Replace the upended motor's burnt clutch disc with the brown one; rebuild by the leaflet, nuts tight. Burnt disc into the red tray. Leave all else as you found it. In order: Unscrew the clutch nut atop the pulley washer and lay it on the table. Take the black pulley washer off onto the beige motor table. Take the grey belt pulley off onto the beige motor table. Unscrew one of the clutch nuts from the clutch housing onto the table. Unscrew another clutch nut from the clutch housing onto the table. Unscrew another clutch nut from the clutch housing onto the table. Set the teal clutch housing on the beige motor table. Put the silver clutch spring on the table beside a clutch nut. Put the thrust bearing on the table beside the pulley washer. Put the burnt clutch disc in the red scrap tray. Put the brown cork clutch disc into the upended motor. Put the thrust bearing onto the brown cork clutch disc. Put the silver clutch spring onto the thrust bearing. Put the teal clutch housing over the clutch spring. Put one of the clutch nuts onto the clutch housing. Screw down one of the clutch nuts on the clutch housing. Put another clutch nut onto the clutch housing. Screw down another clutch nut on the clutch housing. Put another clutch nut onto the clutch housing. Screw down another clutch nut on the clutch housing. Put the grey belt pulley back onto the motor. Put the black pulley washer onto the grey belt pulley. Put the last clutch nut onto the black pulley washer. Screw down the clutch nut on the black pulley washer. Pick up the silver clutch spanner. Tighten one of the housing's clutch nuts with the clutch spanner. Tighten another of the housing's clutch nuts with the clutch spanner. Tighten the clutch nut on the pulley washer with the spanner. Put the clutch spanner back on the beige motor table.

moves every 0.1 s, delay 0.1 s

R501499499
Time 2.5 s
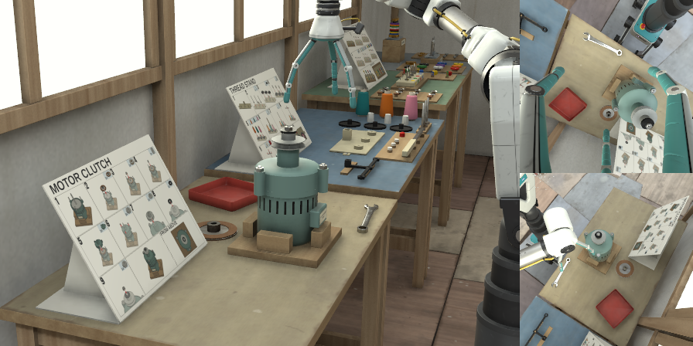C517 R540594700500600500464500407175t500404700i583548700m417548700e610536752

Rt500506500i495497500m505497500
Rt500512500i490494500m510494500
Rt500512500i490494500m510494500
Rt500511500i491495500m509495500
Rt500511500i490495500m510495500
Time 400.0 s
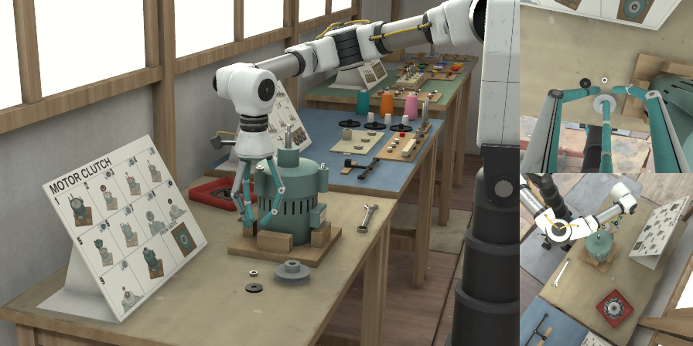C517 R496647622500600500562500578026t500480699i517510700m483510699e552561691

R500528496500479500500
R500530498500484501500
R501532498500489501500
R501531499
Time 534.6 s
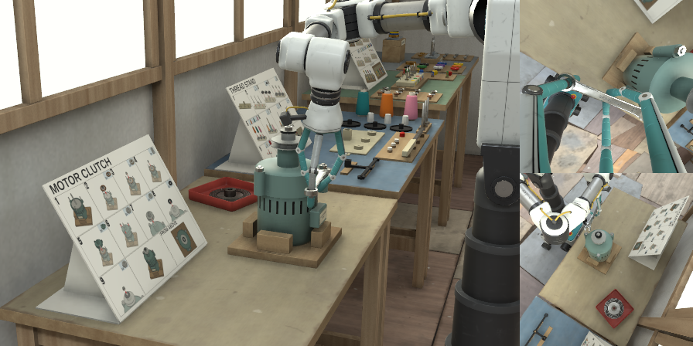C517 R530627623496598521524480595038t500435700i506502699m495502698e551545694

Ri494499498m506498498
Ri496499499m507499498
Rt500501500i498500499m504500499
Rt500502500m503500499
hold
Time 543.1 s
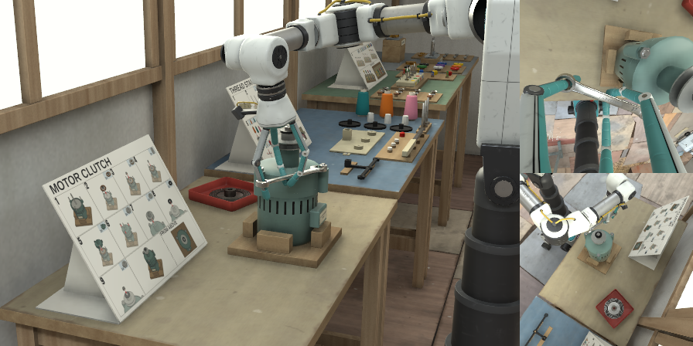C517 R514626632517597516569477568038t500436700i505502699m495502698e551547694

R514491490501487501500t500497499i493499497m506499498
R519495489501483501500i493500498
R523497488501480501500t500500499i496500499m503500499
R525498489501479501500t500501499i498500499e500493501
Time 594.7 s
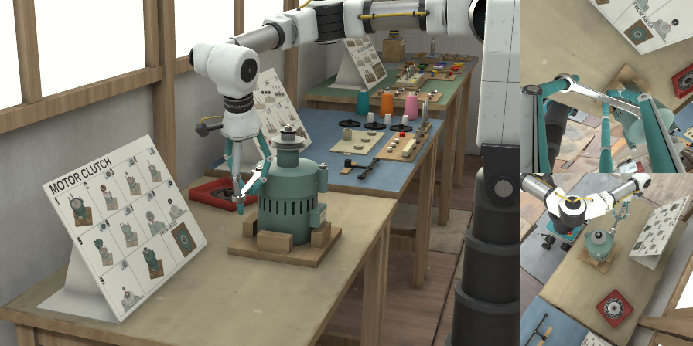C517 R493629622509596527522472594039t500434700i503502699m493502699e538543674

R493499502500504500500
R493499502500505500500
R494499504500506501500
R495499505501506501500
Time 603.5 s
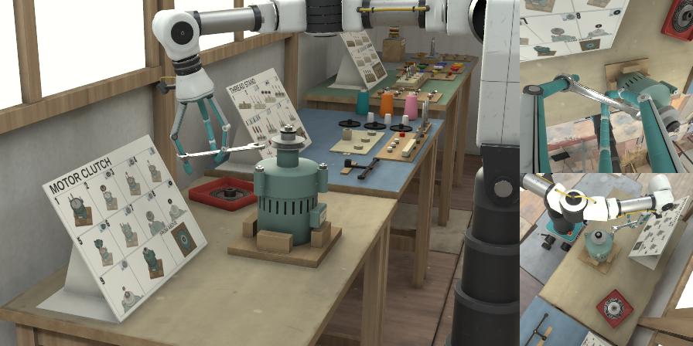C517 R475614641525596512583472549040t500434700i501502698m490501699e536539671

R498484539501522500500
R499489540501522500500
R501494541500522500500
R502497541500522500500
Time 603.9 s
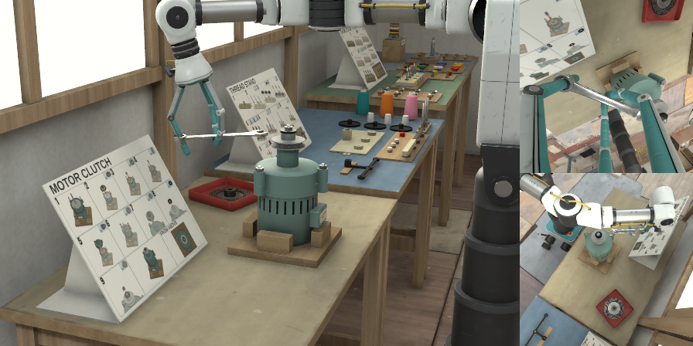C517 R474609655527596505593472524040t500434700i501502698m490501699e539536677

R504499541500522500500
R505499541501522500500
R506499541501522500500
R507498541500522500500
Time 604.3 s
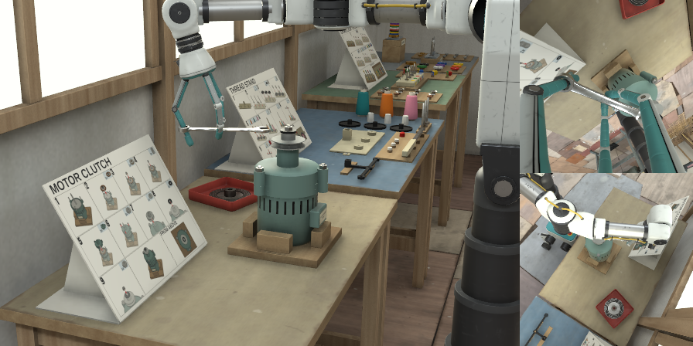C517 R475609670528596497596472498040t500434700i501502698m490501699e543537684

R509498541500522500500
R511499541500522500500
R512501540501522500500
R514505540501522500500
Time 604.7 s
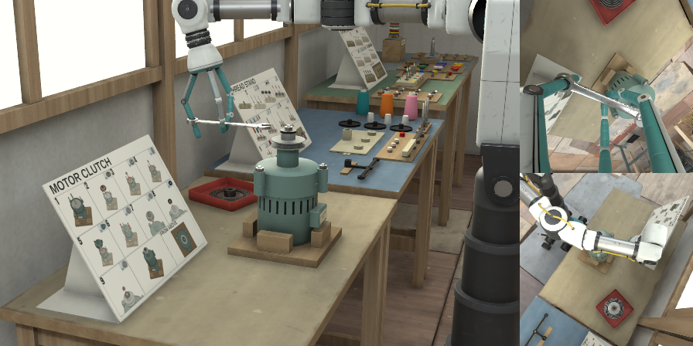C517 R478609684526596490592472472040t500434700i501502698m490501699e548538692

R515512539500522500500
R517518538500522500500
R518522537500522500500
R519525535500522500500
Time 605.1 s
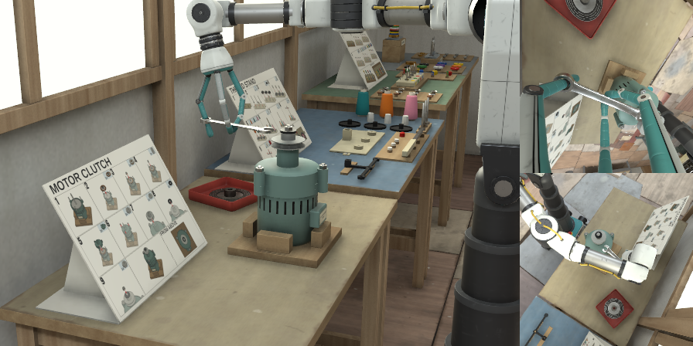C517 R483614698522596483581472448040t500434700i501502698m490501699e555540700

R520527534500521500500
R518527529500518500500
R513525520500513500500
R508519510500508500500
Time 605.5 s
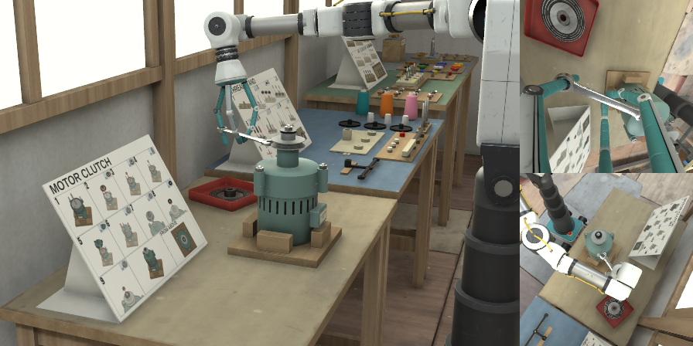C517 R489624710518596478566472430040t500434700i501502698m490501699e563545707

hold
R502502500
hold
hold
hold
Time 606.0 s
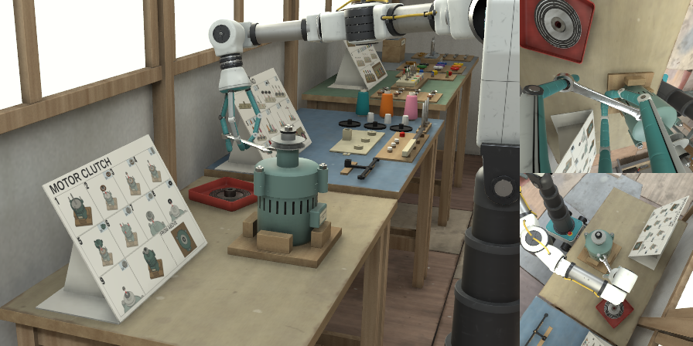C517 R490628712517596477562472427040t500434700i501502698m490501699e565548708

R498499495500496501500
R496500492499492502500
R494501489498489503500
R495501489497489503500
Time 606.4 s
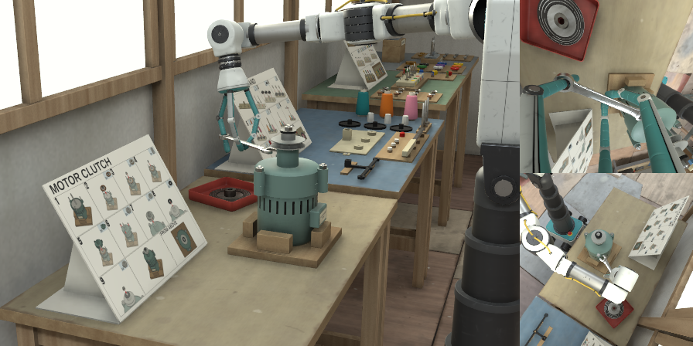C517 R489628711517596477567472431040t500434700i501502698m490501699e564548707

R498500490498492502500
R502499492499495501500
R504498493
R505498495
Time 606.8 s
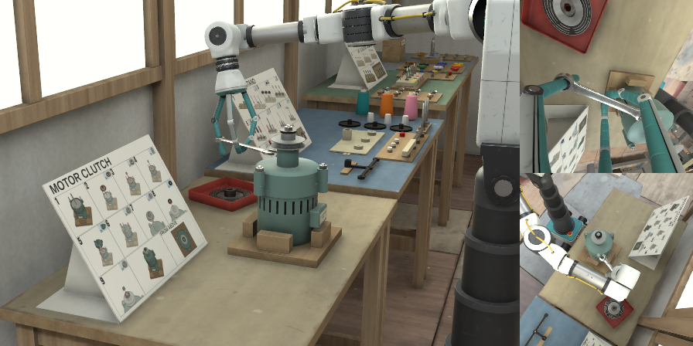C517 R488629708517596477574472438040t500433700i501502698m490501699e563549706

R505498496
R506499497
R506499498
R506499499
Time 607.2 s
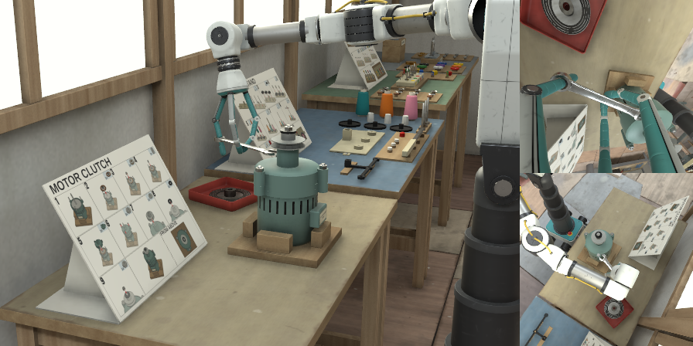C517 R489629708517596477574472438042t500430700i501501697m490500699e565549707

R507498501
R508498502500502500500t500503500m503500499
R510498503500503500500t500502500m503500499
R510499503500505500500t500501500
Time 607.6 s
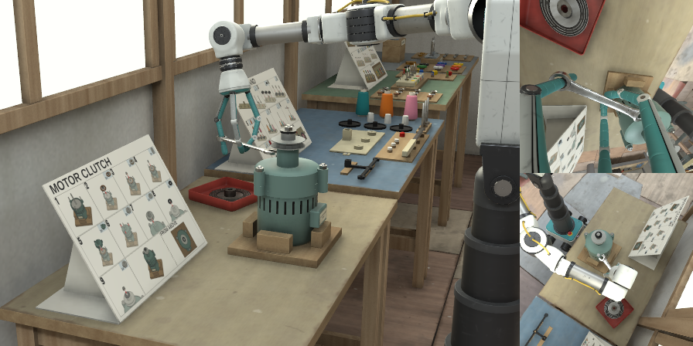C517 R490629709516596477573472437043t500429699i500501697m489500699e566549709

R511499501500506500500i498500499m503500499
R511499499500507500500t500502500m502500499
hold
R506499497
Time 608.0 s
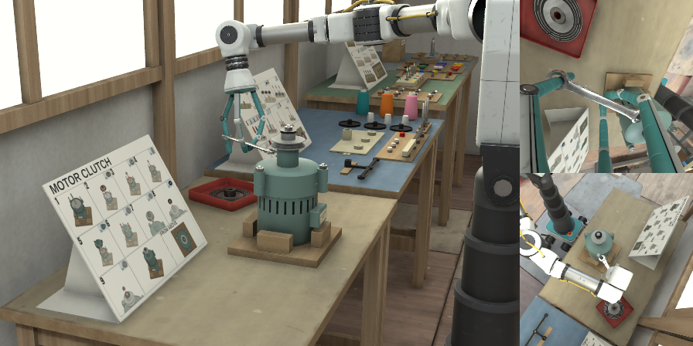C517 R493629710514596476568473432047t500424698i499501697m488499699e571549712

R504499496500501499500
R503499496
hold
R502498496
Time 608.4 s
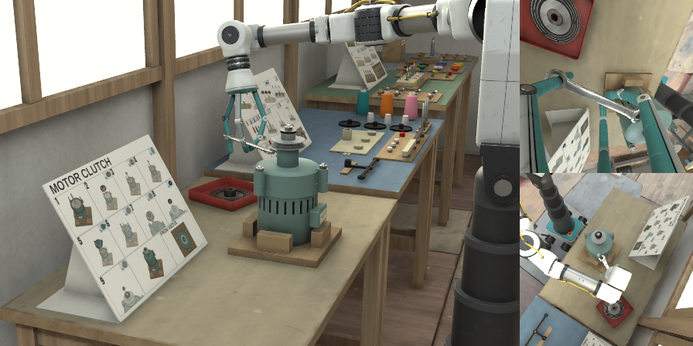C517 R493629710514596475567472431048t500422698i499501697m488499699e571549712

R500497498m502500499
R497496500
R493495503
R490495506t500502500i497499498m503499499
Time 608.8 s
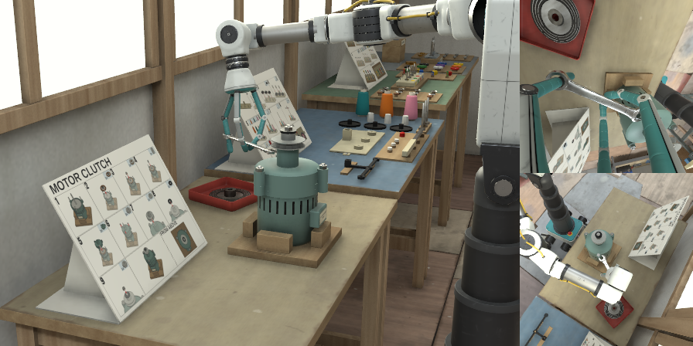C517 R493628710515596475567472431047t500424698i500502697m488499699e570549712

R492496505t500498499
hold
hold
hold
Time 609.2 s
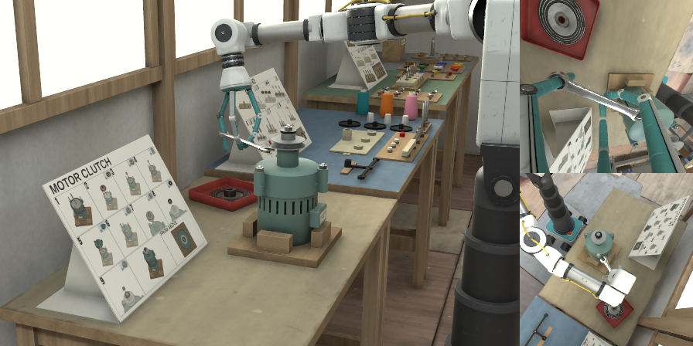C517 R490628712515596475567472431046t500425698i499501696m488498699e566548709

hold
R501498498t500507501i503502502m506502500
Ri504502502
Rt500507501i504503502m507502499
Rt500507501m508501498
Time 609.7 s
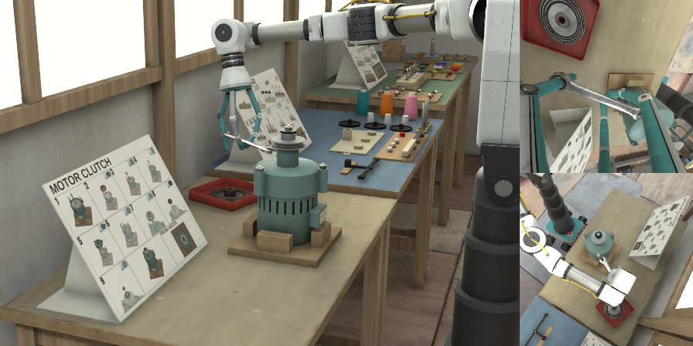C517 R490627712515596475567472431043t500430699i503503698m491500699e566548709

Rt500507501i498500500m508501498
Rt500506501i495498499m508501498
hold
hold
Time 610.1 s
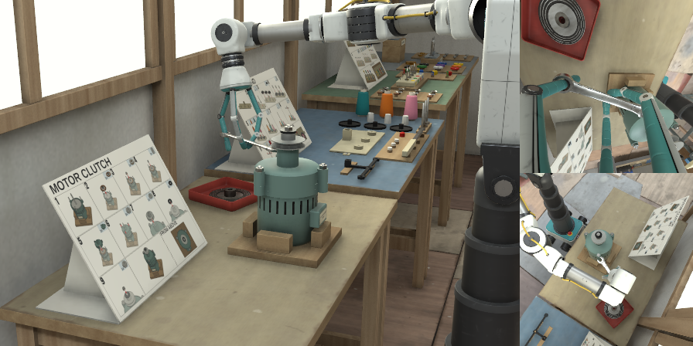C517 R490627712515596475567472431039t500436700i506505700m496503699e566548709

Rt500497500i496498498m501499499
Rt500495499
Rt500495499
Rt500498499
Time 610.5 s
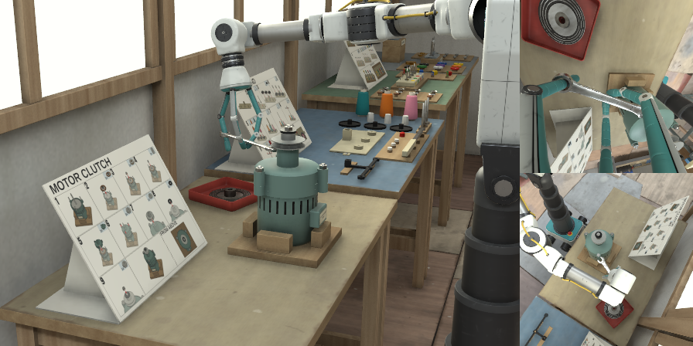C517 R490627712515596475567472431040t500433699i505503699m495501698e566548709

Rt500501500i495499499
Rt500503501i493499498
Rt500504501i492500498
Rt500505501i496499498
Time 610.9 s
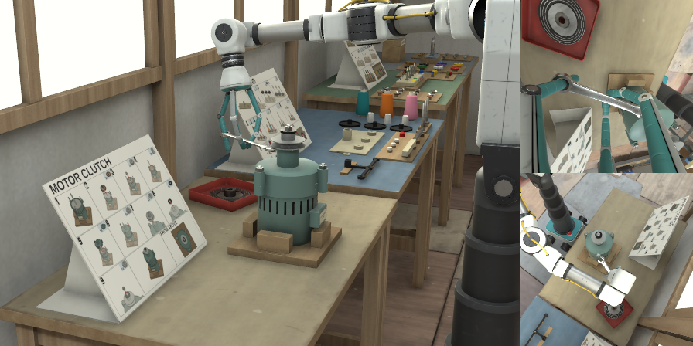C517 R490627712515596475567472431039t500433699i504503699m494502698e566548709

Ri498499498
Ri498498499
Rt500501499
Rt500499499i496497499
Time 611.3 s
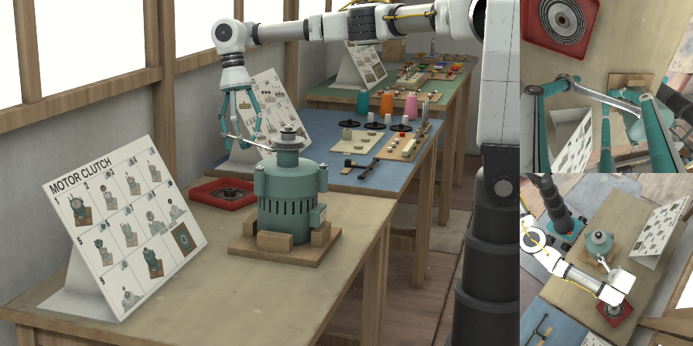C517 R490627712515596475567472431038t500437700i505504699m494502699e566548709

Rt500497499i495497498
Rt500497499i497499498
Rt500497500i497500499
Ri498500499
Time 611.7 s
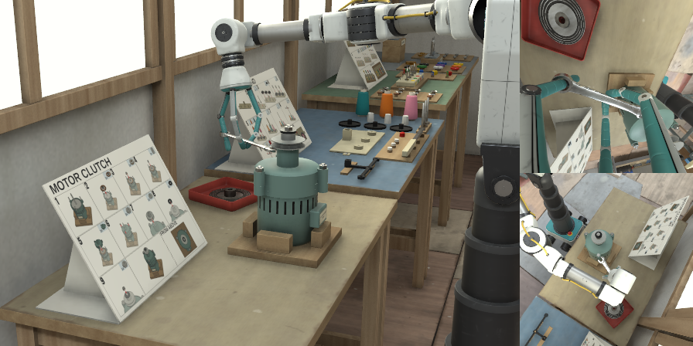C517 R490627712515596475567472431039t500434699i504502698m494501698e566548709

Rt500501501
Rt500503501i496500499
R502499498500502499500t500503501i494500498
R502500497501503497500t500503501i493501499
R502500496501505496500t500503500i494500498
